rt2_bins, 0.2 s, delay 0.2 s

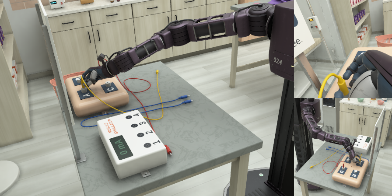R 683 -474 97, 83 -1 -56, -1 -100 0, 13, tips 14 22 91, 14 57 91, 5 36 63, -8 34 55, -18 33 50. Base. Camera 879 560 582, -36 -79 -49, -89 46 -9

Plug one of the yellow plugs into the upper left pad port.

0 128 128 128 128 128 128 237 128 132 128 128 124 128 128 128 128 128 128 128 128 128 128 128 128 128
